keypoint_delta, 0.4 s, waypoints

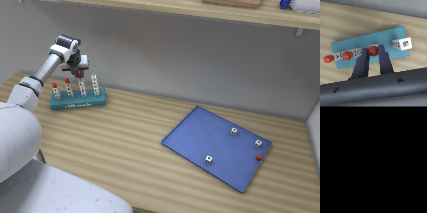R -361 701 965, -7 91 40, 99 0 16, 19. Base. Camera 867, 1 68 73, 100 -2 0

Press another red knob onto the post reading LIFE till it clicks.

R500516500519499503483499497
